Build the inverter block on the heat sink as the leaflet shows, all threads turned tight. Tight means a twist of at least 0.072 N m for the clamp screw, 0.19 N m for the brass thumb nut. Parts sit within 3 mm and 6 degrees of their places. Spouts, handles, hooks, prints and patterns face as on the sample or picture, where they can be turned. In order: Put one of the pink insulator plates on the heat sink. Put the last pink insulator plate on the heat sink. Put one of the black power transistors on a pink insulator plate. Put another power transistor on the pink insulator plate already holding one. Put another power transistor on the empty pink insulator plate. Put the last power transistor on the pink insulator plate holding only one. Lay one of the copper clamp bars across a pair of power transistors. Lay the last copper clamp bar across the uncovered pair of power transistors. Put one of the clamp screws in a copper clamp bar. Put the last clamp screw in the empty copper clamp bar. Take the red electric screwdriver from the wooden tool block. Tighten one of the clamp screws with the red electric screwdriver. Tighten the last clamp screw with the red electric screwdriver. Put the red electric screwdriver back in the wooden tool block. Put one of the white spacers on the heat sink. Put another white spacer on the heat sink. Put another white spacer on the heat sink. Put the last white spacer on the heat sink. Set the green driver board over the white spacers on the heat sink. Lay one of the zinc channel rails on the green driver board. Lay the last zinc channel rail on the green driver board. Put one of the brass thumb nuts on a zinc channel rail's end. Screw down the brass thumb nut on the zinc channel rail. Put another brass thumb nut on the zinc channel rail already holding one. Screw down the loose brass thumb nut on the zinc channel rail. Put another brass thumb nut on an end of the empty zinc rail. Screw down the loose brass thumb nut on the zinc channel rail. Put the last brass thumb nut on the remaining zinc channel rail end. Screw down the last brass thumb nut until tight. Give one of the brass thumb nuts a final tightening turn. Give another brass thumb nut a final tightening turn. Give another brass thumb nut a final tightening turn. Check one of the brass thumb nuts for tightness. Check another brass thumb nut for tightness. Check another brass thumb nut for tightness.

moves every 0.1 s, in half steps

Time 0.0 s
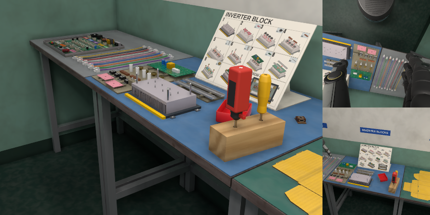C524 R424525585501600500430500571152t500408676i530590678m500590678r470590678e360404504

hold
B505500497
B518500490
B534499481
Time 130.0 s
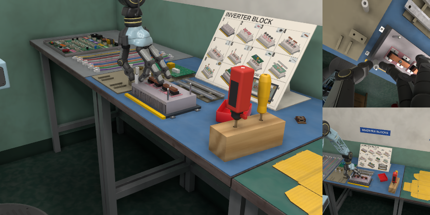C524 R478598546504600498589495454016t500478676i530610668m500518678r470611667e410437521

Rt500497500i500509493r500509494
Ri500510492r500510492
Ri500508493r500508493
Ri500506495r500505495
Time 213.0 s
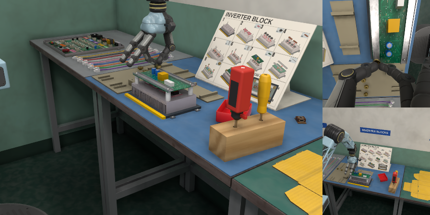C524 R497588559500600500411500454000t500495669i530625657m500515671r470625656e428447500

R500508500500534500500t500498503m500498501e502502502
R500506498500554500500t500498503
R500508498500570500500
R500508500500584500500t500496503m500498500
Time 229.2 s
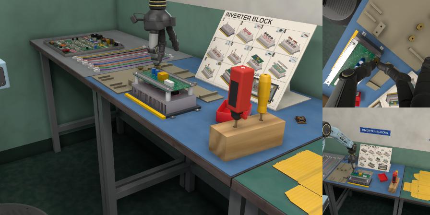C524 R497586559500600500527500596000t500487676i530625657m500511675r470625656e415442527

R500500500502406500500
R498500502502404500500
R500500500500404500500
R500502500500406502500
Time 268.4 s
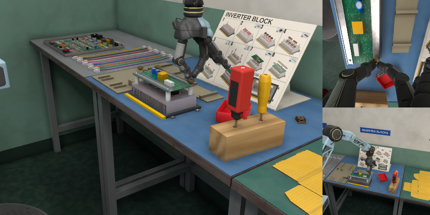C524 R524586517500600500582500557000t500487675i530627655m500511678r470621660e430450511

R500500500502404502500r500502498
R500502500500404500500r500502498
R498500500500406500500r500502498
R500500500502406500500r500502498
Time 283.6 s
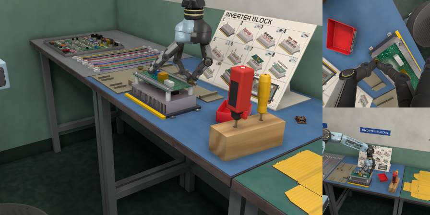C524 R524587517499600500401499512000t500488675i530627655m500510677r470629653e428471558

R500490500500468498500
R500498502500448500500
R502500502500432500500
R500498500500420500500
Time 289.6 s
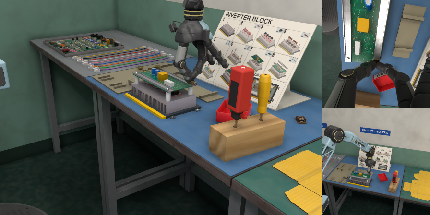C524 R524588518500600500584500554000t500487675i530627655m500508675r470629653e432451509

R502514500498598498500
R502512500498598500500
R502512500500598500500
R502512500500598498500
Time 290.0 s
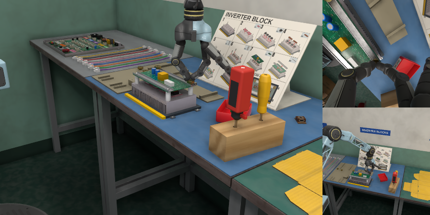C524 R524588517500600500599500486000t500487675i530627655m500508675r470629653e431452518

R502512500498598498500
R502512500498600500500
R502512500498600500500
R502512500498598500500
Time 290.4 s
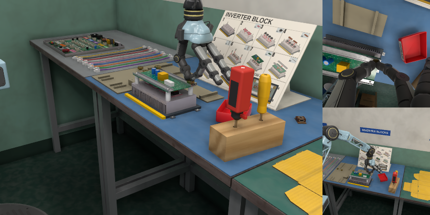C524 R524588517500600500565501424000t500487675i530627655m500508675r470629653e430454527

R502512502498598498500
R502512502498598498500
R502512502500598500500
R504512502500598500500
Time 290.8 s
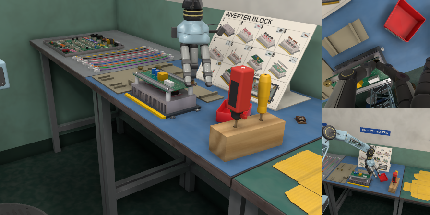C524 R524588518500600500508500400000t500487675i530627655m500508675r470629653e429457535

R504512500498598500500
R504512500498598500500
R502512500498598500500
R502512500498598500500
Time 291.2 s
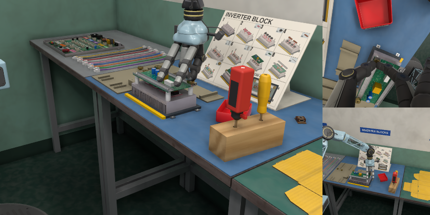C524 R524588518500600500441500419000t500488675i530627655m500508675r470629653e428461544

R502512500498596500500
R502512498500592500500e503542556
R502512498500586500500e503544556
R502510500498574500500
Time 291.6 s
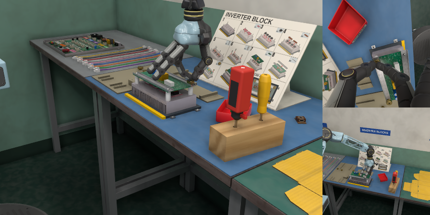C524 R524589517500600500402500482000t500488675i530627655m500508675r470629653e428468555

R500510502498558500500
R500510502500540500500
R500510502500522500500
R500510504m500501501
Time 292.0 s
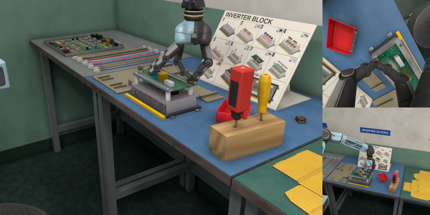C524 R524589517500600500401500512000t500487675i530627655m500507675r470629653e428471558

hold
hold
R500498504
R500486504500498500500
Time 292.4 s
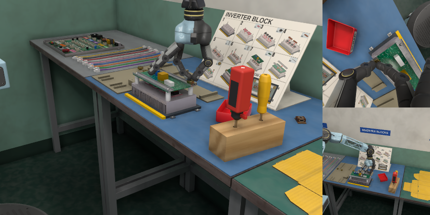C524 R524588517500600500401500512000t500487675i530627655m500509676r470629653e428471559

R500486502500484500500
R500492500502468500500
R500500498502450500500
R500500498500434500500
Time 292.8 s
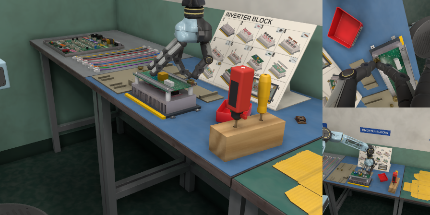C524 R524587518500600500401500483000t500487675i530627655m500509676r470629653e428468555

R500498498500420500500
R500498500500412500500
R500500500500408500500e500476466
R500500500502408500500
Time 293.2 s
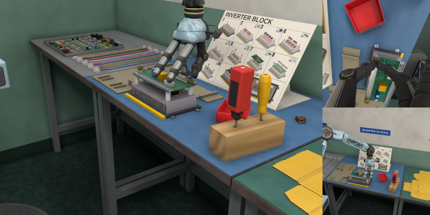C524 R524587517500600500433500426000t500487675i530627655m500509676r470629653e428463548

R500500500502408500500
R500500500502408500500
R498500502500406500500
R500500500500406500500
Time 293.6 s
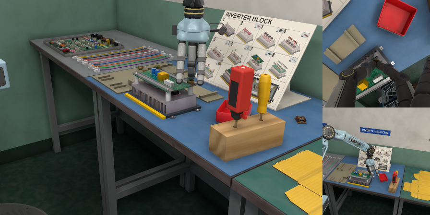C524 R524587518500600500496500400000t500487675i530627655m500509676r470629653e428458539

R500498500502404500500
R500498500502404500500
R500500500500404500500
R498500502500402500500
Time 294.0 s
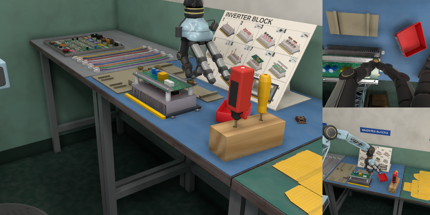C524 R524587518500600500563500423000t500487675i530627655m500509676r470629653e429454530

R498500500502402500500
R500500498502404500500
R500500498502404500500
R500500500500408500500e502494468
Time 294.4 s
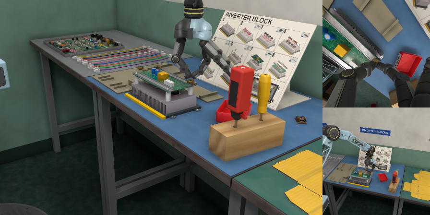C524 R524587517500600500599500484000t500487675i530627655m500509676r470629653e430452520

R500500500500416500500
R500502500500430500500
R500508498500446500500
R500512498502464500500
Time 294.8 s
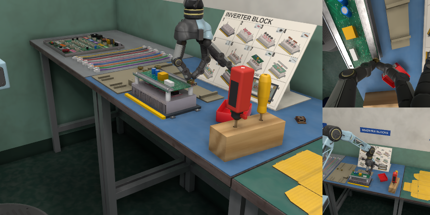C524 R524588517500600500595500532000t500487675i530627655m500509676r470629653e430451515

R500514500502482500500
R500512500500502500500
R500514500500522500500
R500516500500542500500
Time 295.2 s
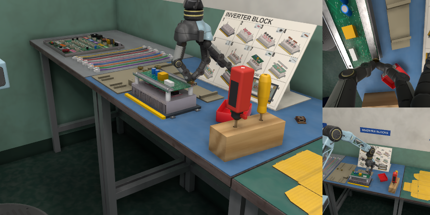C524 R524588517500600500596499527000t500488675i530627655m500508675r470629653e431451514

R500516500500558500500
R500516502500574502500
R499516506500588502500
R499516506498596500500
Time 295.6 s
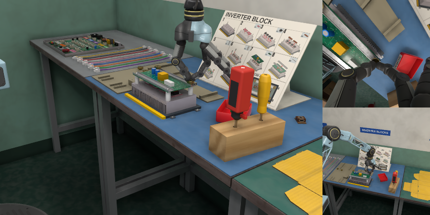C524 R524588517500600500596500471000t500488675i530627655m500508675r470629653e431453520

R501516506498600500500
R501516506500600500500
R502516504500600498500
R502516504498602498500
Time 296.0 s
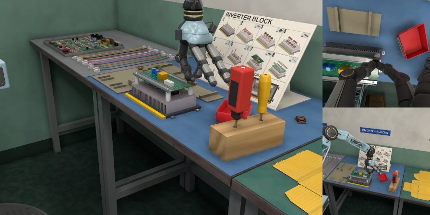C524 R524588517500600501553500415000t500488675i530627655m500508675r470629653e430455529

R502514504498602500500
R502514502498600500500e500526554
R502514500498600500500e500528554
R502514500498598500500e502528550
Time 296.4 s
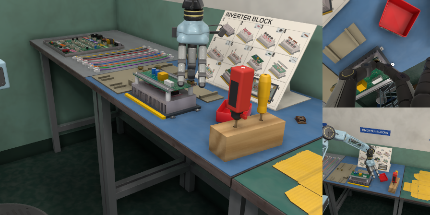C524 R524588518500600500483500402000t500489675i530627655m500508675r470629653e429459539

R502514500500596500500e501528546
R502514500498596500500
R500514500498596500500
R500514500498596500500
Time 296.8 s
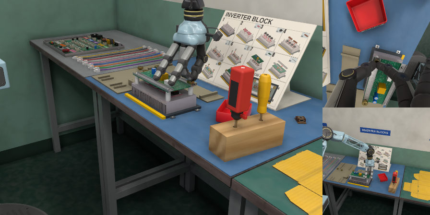C524 R524589517501600500424501436000t500488675i530627655m500508675r470629653e428464548

R500514500500596500500
R500514500500590502500
R500512500498582502500
R498512502498568502500m500501501
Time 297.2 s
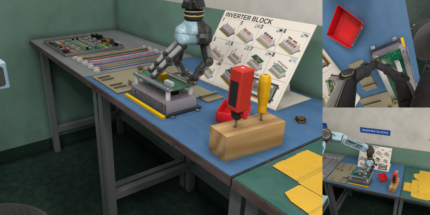C524 R525589517500600500400500493000t500488675i530627655m500507674r470629653e428469556

R498512504500552500500
R498506502500534500500
R498498502
R498490502
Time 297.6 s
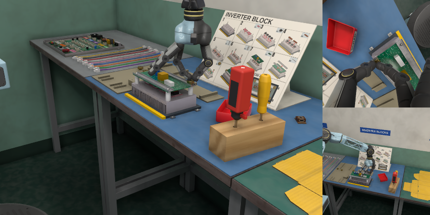C524 R524588517500600500401500512000t500487675i530627655m500509675r470629653e428471559

R500486502
R500486502m500499500
hold
hold
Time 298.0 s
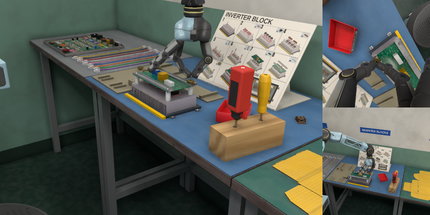C524 R524586518500600500401500512000t500488675i530627655m500509676r470629653e427470559

hold
R495490511500488500500t500481500i500498502m500524501r500496504
R489480524500472500500t500469492m500532494
R481482543500450500500t500476487m500524488e470474506
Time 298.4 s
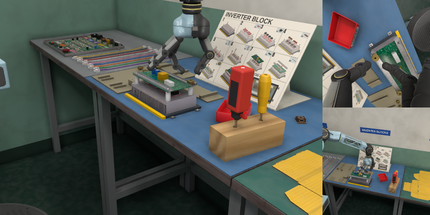C524 R522584521500600500400500498039t500469672i530625656m500531673r470626656e425468558

R475494559500434500500t500489484m500508485
R472500568500426500500t500501488m500497490
R470498566500426500500t500504493m500492495
R470500566500424500500m500490499
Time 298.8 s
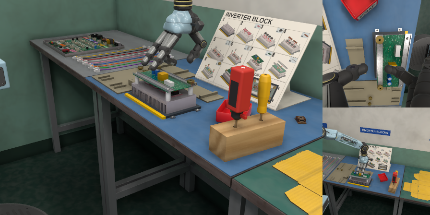C524 R516583535501600500416500446038t500468657i530625657m500529660r470625657e418461559

R470500568500424500500t500502500m500495500
R470500568500424500500t500504502m500496500
R470500568500424500500t500506502
R468500570500424500500t500504500i500499501m500497499r500499501
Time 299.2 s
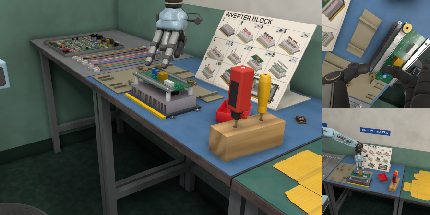C524 R510583550501600500459500409029t500472658i530625657m500524660r470625657e411455557

R470500568500426500500t500501500i500499500m500499500r500499500
R470498566502426502500t500499500
R470500566502424502500t500501499m500497499r500499500
R472500566500424500500t500501500i500504497m500501500r500503497
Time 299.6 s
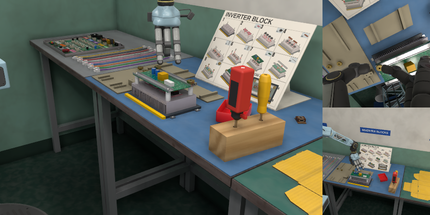C524 R503583564501600500515500401026t500473658i530619662m500522660r470619662e407451555

R470500566500424500500t500502500i500503497m500501500r500503497
R470500568500426500500r500506495
R472500566500426500500i500505496r500503497
R470500566500424500500i500503497r500505496
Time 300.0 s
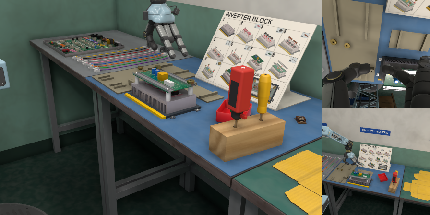C524 R497583579501600500566499425026t500474658i530620661m500524660r470621660e405449554

R470502566502424500500r500503497
R470506566502426500500i500505496e496500502
R472516566500426500500
R470536568500424500500
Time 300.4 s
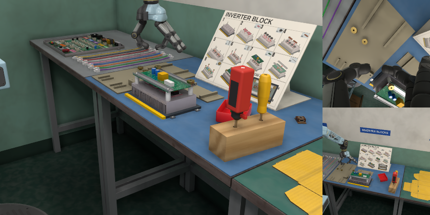C524 R490586593501600500596499472026t500474658i530622660m500524660r470624657e404449555

R470554568500424500500
R471570562500428500500i500503497
R475574557500436500500
R481564541502454500500
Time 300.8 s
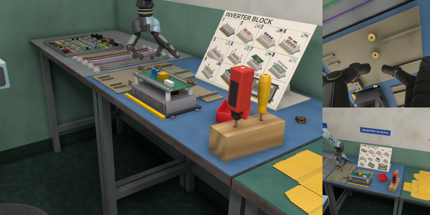C524 R484600606501600500597499523026t500474658i530622659m500524660r470624657e409455559

R489544525502472500500
R495522509502488500500i500504496
hold
hold
